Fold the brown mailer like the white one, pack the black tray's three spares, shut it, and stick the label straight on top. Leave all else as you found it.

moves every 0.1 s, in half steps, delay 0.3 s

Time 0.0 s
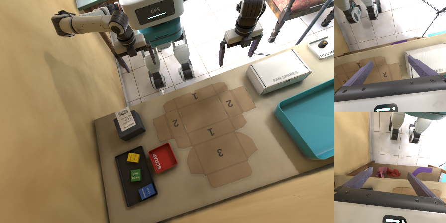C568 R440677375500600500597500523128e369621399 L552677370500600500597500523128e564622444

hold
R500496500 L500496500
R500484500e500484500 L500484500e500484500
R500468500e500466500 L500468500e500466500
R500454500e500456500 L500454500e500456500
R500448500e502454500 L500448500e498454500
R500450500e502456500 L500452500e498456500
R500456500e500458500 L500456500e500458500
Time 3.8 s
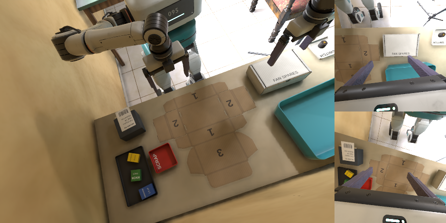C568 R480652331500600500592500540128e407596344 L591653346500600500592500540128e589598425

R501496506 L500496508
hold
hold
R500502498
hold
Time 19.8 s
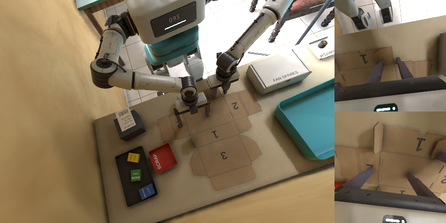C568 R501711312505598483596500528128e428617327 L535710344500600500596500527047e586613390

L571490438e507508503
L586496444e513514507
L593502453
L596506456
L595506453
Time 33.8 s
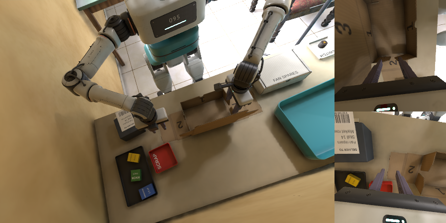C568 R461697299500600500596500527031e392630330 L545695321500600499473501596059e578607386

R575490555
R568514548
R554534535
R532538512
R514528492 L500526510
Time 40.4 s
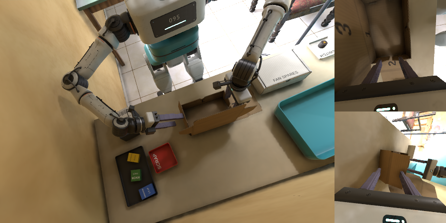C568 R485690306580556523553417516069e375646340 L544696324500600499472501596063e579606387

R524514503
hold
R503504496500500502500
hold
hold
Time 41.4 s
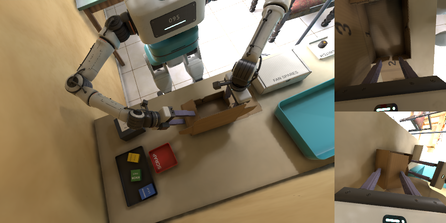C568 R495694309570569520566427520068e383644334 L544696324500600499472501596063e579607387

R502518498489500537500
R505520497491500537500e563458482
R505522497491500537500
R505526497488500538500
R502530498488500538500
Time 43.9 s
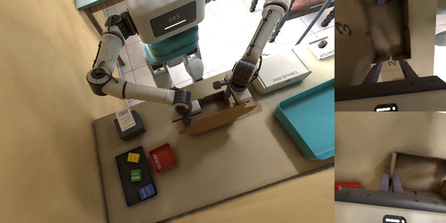C568 R492709308500600499596500528009e420626325 L544696324500600499472501596062e579607387

R502456500
R502434500
R504426499e496458509
R506436499
R516466503
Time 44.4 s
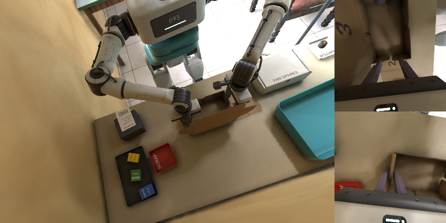C568 R491704308500600500596500529021e420625325 L544696324500600499472501596062e579607387

R526496505
R520520502
R508534500
R500538498
R498544498
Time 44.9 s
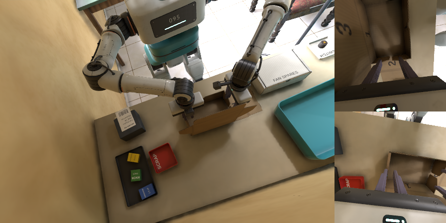C568 R495694310500600500596500529021e422618326 L544696324500600499472501596062e579607387

R498546498
R498546498
hold
hold
R498536498 L508504502504502501500
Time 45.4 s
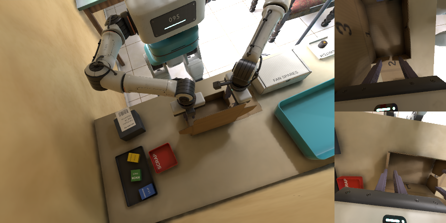C568 R496695310500600499596500529022e423619326 L544696324500600499472501596062e579607387

R498528498 L517482505504508501507
L530474514500530500500e522486525
R498526498 L540478524500554500500e534492533
L548488526500566500500e540502534
L551494520502568500500e538508534
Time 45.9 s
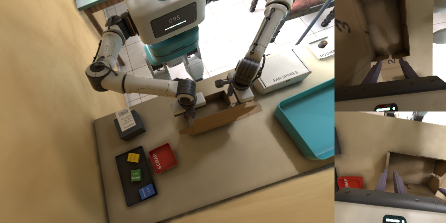C568 R496695310499600500596501529022e424619326 L547694325500600500478500598064e580607388

L549498510500566498500
L545502499502566498500
L545504488502568500500
L547506487500568500500
L547506487500568500500e511516504
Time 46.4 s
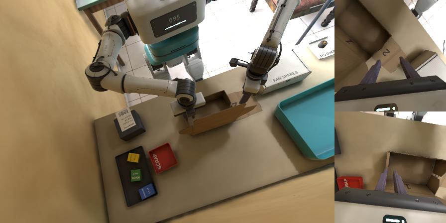C568 R496695310499600500596501529022e423619326 L560690330500600499539501592069e590607397

L547508489500566500500e508512502
L556520495500556498500
L568534505500544498500
L577548513500536500500
L576554519500528500500
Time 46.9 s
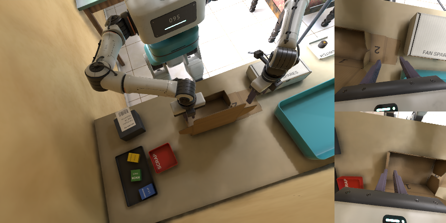C568 R496695310500600500596500529022e423619326 L573692328499600500586501552069e594613399

L559554524500516500500
L536548523e518514524
L519532516
L509516508
L504510503
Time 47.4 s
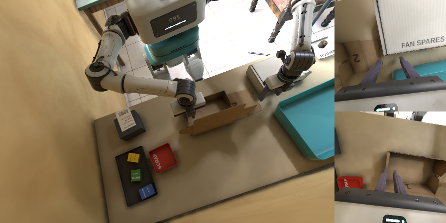C568 R496695310500600500596501529022e423619326 L591704333499600500596501528069e601621405

hold
hold
hold
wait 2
L501502494
hold
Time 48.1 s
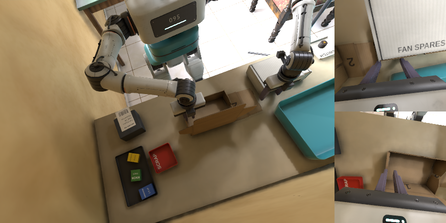C568 R496695310500600500596501529022e423619326 L592708335500600500596500528069e603622407

hold
hold
L496520501
L493534503
L496530501
L494518499
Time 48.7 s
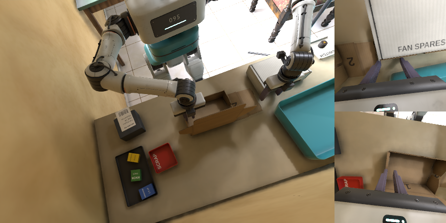C568 R496695310500600500596501529022e423619326 L592708335500600500596500528069e602622407

L491510496
L487504495
L487490495
L493474497
L502482498
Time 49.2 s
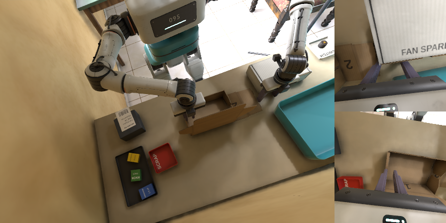C568 R496695310499600500596501529022e423619326 L591713335500600500596500528069e603624406

L510504500
L510522500
L501528496
L491518494
L487506493
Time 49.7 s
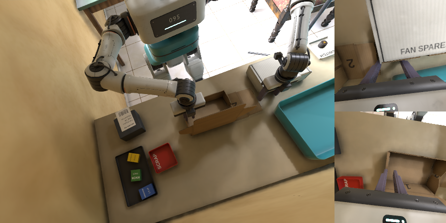C568 R496695310500600500596501529022e423619326 L591710336500600500596500528069e603623407

L487498493498502512500e504502509
L489488494493502525500e513506525
L485482493488500540500e521520537
L481478492486500548500e521528537
L475472491484500552500e520534534
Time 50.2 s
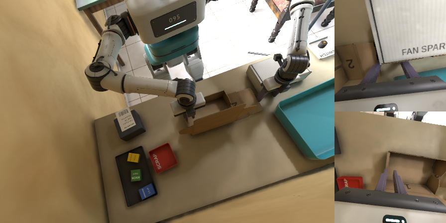C568 R496695310499600500596501529022e423619326 L590712335495600499596505528068e603625407

L470468488483500554500e515536529
L466466487484500550500e510532520
L460466486487500544500e505526507
L454462485489500535500
L452462483493500525500
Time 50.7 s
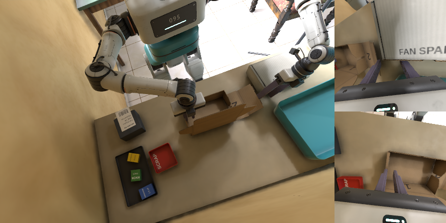C568 R496695310499600500596501529022e423619326 L585704334452586486583550524069e608632416

L443464479493500527500
L433472477492500531500
L429478476493500527500e497532495
L425482475494500519500e497536495
L425490475496500511500
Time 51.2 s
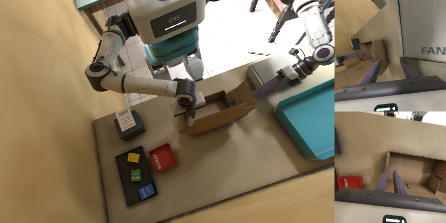C568 R496695310500600500596501529022e423619326 L571694330428566479563575519069e609637417

L429500476
L435508477
L445516481502500498500
L454522485504500491500
L464522487505500483500
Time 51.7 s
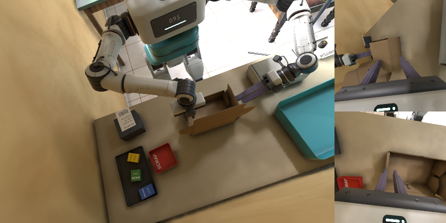C568 R496695310499600500596501529022e423619326 L551690324420555476553583515069e608644414

L478514490505500487500
hold
hold
hold
L500504498
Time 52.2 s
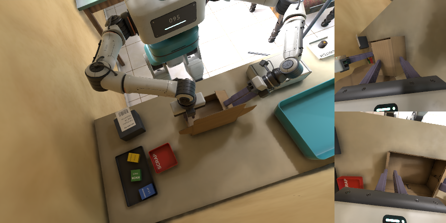C568 R496695310499600500596501529022e423619326 L542694321425563478560578518069e605643409

L498508498503500493479
L496514497509500477500e493466482
L498518498511500465500e485454471
L502520498512502462500e480448468
L502520498511502463500e475452462
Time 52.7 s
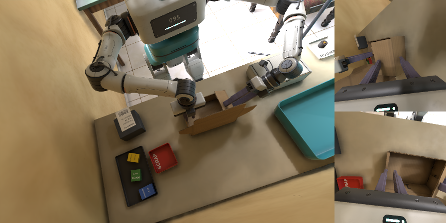C568 R496695310499600500596501529022e423619326 L541695321428566479564575519069e605642409

L499516496511500463500e471458462
L499516496511500463500e465460459
L497520495511500463500
L496524497511500463500
L498526498511500463500
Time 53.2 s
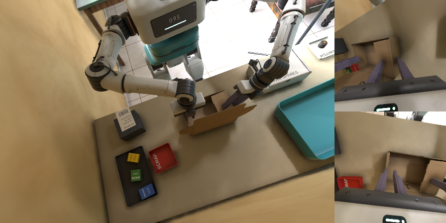C568 R496695310499600500596501529022e423619326 L541698321456589487585546525048e599629400

L500530498512500462500
L502534498512500462500
L506530499510500471460
L512522500505500485500
L516514501
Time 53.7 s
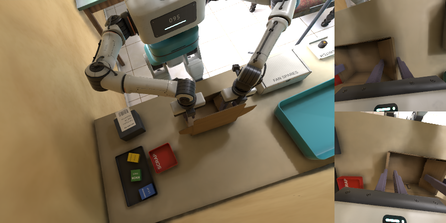C568 R496695310500600500596501529022e423619326 L541704321490599497596511528048e586620387

L514506501e505494505
L512504500
L510504500
hold
L500506498500500498497
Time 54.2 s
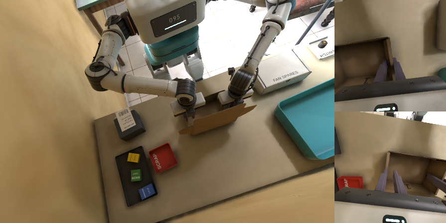C568 R496695310500600500596501529022e423619326 L544707322498600499596502528019e581619383

L500512498
L500522498
L498532498
L498538498502500500500
L498542498
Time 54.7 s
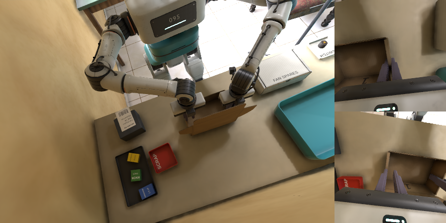C568 R496695310500600499596500529022e423619326 L545707322500600499596500528009e582619384

L500542498
L500536500502500502512
L500528500
L500520500
L500514500
